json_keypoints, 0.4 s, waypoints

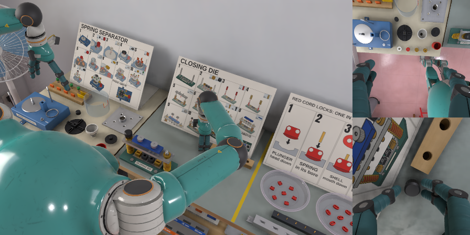R 569 -164 820, 0 0 -100, -87 -49 0, 36, tips 0 -27 145, 12 26 146, -12 26 147. L 309 320 1128, 0 0 -100, 0 -100 0, 126, tips 0 75 145, 12 -74 147, -12 -74 147. Base. Camera -233 -458 1794, 63 33 -70, 49 -87 3
{"right": {"points": [568.8, -163.6, 940.0, 593.3, -150.1, 820.0, 544.5, -177.5, 820.0], "thumb": [0.0, -27.2, 145.2], "index": [11.5, 25.9, 146.2], "middle": [-11.5, 25.7, 146.5]}, "left": {"points": [308.6, 320.6, 1248.1, 309.1, 247.3, 1128.2, 309.1, 393.4, 1127.9], "thumb": [0.0, 75.1, 145.4], "index": [11.5, -74.0, 146.6], "middle": [-11.5, -74.0, 146.6]}, "base": [0.0, 0.0, 0.000]}

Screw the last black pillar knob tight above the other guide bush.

{"right": {"points": [568.7, -163.6, 939.8, 588.0, -153.1, 819.8, 549.7, -174.7, 819.8], "thumb": [0.0, -20.5, 145.2], "index": [11.5, 19.9, 146.2], "middle": [-11.5, 18.2, 146.5]}, "left": {"points": [308.7, 320.7, 1247.9, 309.2, 247.4, 1128.1, 309.1, 393.5, 1127.8]}, "base": [-0.1, -0.2, 0.000]}
